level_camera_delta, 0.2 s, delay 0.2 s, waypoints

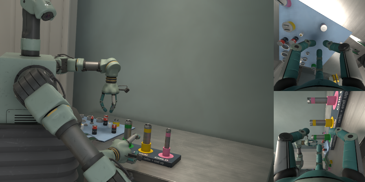R 16 424 1263, 45 0 89, -45 87 22, 61, tips 0 -39 146, 33 19 146, -33 19 146. L -119 387 1717, 1 100 -1, 48 -1 -88, 24, tips 0 20 146, 17 -10 147, -17 -10 147. Base. Camera 520, 1 16 99, 100 -8 0

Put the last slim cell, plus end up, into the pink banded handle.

R500500500501500500500t500500500i500500500m500500500 L422522597499500499499t500500500i501500500m500500500 B500500500
